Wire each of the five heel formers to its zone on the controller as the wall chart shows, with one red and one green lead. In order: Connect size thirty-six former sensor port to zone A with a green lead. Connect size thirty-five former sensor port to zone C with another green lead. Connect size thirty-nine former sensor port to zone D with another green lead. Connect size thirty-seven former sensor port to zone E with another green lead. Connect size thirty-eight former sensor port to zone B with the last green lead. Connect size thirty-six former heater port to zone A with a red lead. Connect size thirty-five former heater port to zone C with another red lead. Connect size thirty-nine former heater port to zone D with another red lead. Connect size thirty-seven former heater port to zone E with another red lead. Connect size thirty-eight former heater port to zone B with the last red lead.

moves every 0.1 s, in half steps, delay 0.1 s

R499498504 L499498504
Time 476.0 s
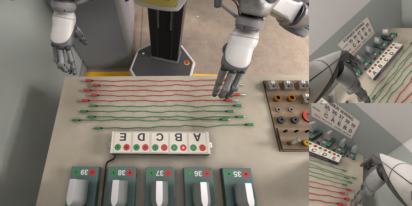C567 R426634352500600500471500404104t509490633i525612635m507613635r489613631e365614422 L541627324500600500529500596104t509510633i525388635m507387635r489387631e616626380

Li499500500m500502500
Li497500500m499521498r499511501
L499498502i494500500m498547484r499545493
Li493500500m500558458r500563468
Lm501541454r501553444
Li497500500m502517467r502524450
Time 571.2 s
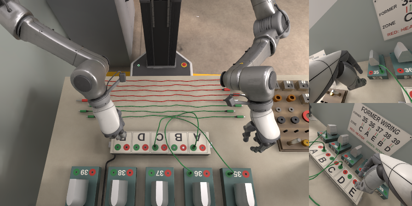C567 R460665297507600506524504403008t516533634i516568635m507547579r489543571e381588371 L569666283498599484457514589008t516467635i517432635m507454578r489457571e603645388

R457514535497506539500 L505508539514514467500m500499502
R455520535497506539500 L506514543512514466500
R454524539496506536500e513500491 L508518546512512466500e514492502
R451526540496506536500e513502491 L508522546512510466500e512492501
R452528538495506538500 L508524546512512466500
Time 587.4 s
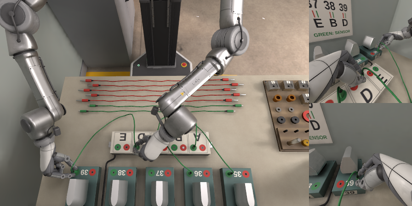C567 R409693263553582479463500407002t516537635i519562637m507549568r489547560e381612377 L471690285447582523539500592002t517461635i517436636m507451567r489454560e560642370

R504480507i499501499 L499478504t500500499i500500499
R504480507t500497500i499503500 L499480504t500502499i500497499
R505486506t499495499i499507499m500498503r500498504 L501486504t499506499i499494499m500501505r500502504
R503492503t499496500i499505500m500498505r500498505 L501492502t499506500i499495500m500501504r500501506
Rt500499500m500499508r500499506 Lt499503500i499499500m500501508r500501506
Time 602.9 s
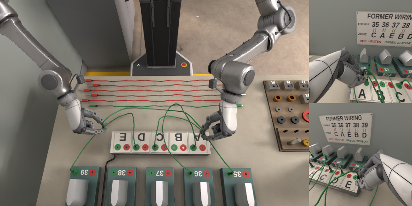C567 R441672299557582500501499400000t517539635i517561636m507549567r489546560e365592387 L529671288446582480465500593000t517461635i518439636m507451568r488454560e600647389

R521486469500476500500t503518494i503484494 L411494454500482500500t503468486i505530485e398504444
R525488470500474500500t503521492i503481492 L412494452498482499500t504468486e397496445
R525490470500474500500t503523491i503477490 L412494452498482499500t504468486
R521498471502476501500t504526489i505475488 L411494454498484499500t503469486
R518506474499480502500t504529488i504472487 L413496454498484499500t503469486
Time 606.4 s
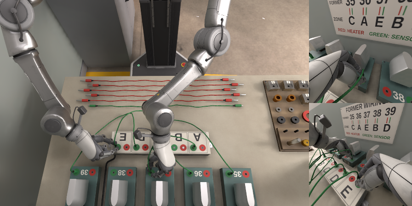C567 R449688285556580519535498406000t517539635i517561636m507549567r489547559e388602368 L485692262455583468438497578000t517461635i518438636m507451568r488454560e543643372

R503508503t504518493i503481492m500500501r500499501 L503508503t502480493i502519492
R503510503t504521492i504478491 L501510502t502477492i503522491
R501510502t505525490i505476489 L501512502t503474490i505525489
R501512502t505528489i505473488 L502514501t503471488i505528487
R501512502t505530487i506471485 L504514501t504469486i506530485
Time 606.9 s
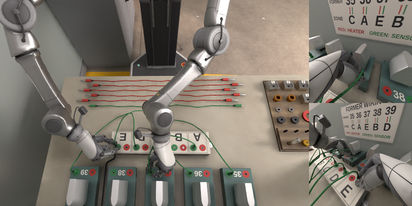C567 R449689285556580519535497406000t517539634i517561636m507549568r489546560e389603368 L485693262455583467438497578000t517460635i517439636m507451568r488454560e542643372

R501514502t505532486i506470484 L503516503t504467485i506532484
R503516503t505531486 Lt504468485
Rt505531486i506470485 Lt504468485
L502516501t504468485
Lt504468485
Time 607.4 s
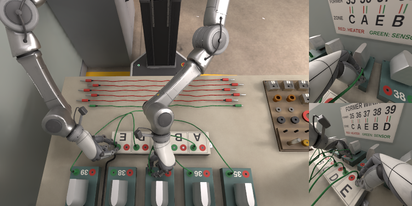C567 R449690285557580519535497406000t517540634i518561635m507549568r489546560e390604368 L485693262455583467438497578000t517460634i518439636m507451568r488454560e542642372

Lt504468485
L504514501t504468485
R501512502t504524491i505476490 Lt504469486
R501504502t501508497i501492497 L503506503t502477491i503523490m499500502r501501503
R501498502t500499500i500500499 L501498502t500493497i500507497m499501505r501503507
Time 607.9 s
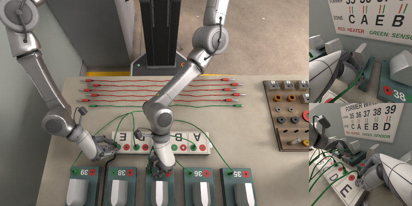C567 R449690285556580519535497406000t517540634i517561636m507549568r489546560e390603368 L485693262455583467438497578000t517460634i518439636m507451568r488454560e542643372

R503494503i500500499 L501494502t499505500i498495500m500503509r500501508
R503490505i500501500 L501490502t499507500i497493500m500502509r500500507
R504484507t500500499 L501486504t499506500i498493500m500502505r500501505
R504480507t500498499i500502500 L501480504i499496500m500500502
R504484507t499495500i499505500m500499503r500499503 L501482502t500501500i500499500m500499502e501488490
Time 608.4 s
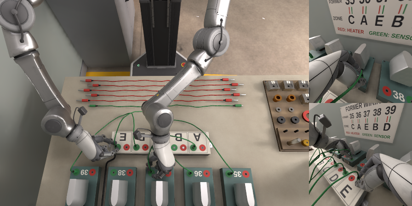C567 R449688285556581519535498406003t516537634i517564636m507549568r489546560e388601368 L485691262455583468438497578008t516467634i516432636m507454578r489456570e543643372

R503488505m500499504r500498506 L502486501i500501500
Rt499498500m500499508r500497507
Ri500501500m500500505r500498507
Rm500501504
Ri500499500m500500502r500500503
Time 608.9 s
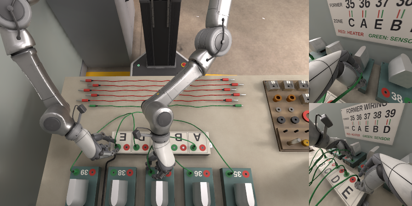C567 R449686286556581519535498406009t516533634i516569636m507547575r489543568e387600368 L485689262455583468438497578009t516467634i517432636m507453580r489457571e544642371

Rm500500502 Lt500499500
Rm500500502
R503498503m500500502
R505498506m500500502
hold
Rm500500501
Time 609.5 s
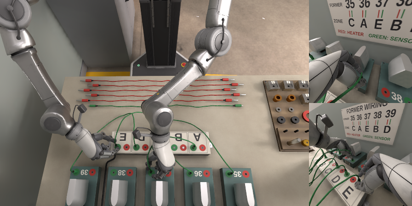C567 R450686286556580519535498406008t516533634i516568636m507548579r489543571e387600369 L485689262455583468438497578007t516466634i517432636m507453580r489457571e544642371

R501498502
hold
Rt500502501i500496500 L505496506t501497500i501504500
R501496502t501503501i501494500 L506496508t501495500i501506500
R499496502t501504500i501494500 L509496507t501495500i501506500
Rt501506500i501494500 Lt501496500i500506500
Rt501505500i501494500 L503498503t500496500i500506500
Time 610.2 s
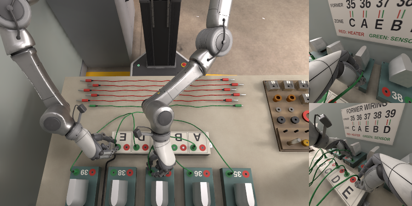C567 R449686286556581519535498406003t516536635i517563636m507547580r489543571e387599369 L486689262455583468438497578000t516462634i517437636m507453580r489457571e545643371

Rt501504500i501494500 Lt501496500i501506500
R501500502t500502499i500496499 L501500502t500497499i501505498
R502502499t501507498i501492497m500500499r500500499 L500504500t501490497i502511496m500500498r500499498
R502506499t502514496i502488495m500500496r500500497 L501506498t502485495i502515494m500500496r500500497
R502510501t502519495i502485495 L502510499t502481495i502515495r500500497
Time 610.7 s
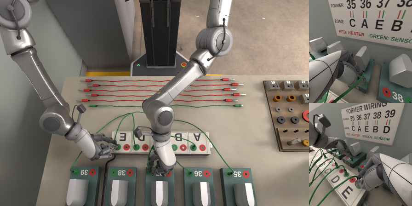C567 R449686285556580519535498406000t516537635i518555635m507548579r489543570e388600368 L486689262455583468438497578000t516462635i518445635m507453579r489456570e544642371

R501514502t502520495i502486495m500500497r500500497 L502514501t502480495m500500497r500500497
R503518503t503520494m500500497r500500497 L501518502t502480494i502514494m500500497r500500497
R503522503t503519494i503485494m500500497r500500497 L502522501t503480494m500500497r500500497
R504528501t502515496i502489496m500500497r500500497 L502526499t503481494i503515494m500500497r500499497
R502528501t501513497i501491497m500500497r500501498 L502528499t503481494m500500497r500499497
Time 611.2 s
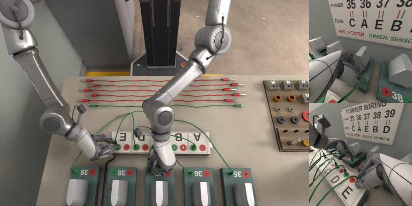C567 R449687286557580519535497406000t517539635i519556636m507548573r489543565e389602368 L486690262455583467438497578000t516462636i518445635m507453574r489457565e543642371

Lt503481494m500500497r500499497
Lt502481494m500500497r500499497
R504522501m500500501 Lt502481494m500499497
Lt502481494r500499499
Lt502481494m500499498r500499499
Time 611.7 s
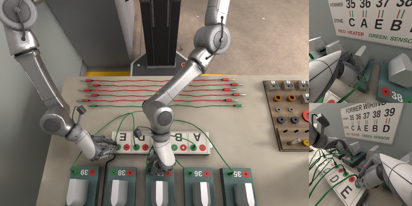C567 R449687285557580519535497406000t517540636i518557636m507548571r489544564e390602368 L485690262455583467438497578000t516461636i520445636m507453569r489455561e543642371

L506526502t502481494
L508528502t502481494
L507530498t502481494
L506532495t502485496i500510496m500500501r500500501
L503532497t502487496i500509497m500500503r500500502
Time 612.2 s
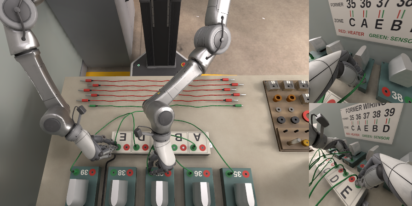C567 R449687285557580519535497406000t517540636i518557636m507548572r489544564e390603368 L485690262454583467438497578000t516462636i520445636m507452567r489454560e543642371

L502532499t502486496m500501504r500501503
L503532503
L505532506
hold
L506532500t502484495i501511496r500500501
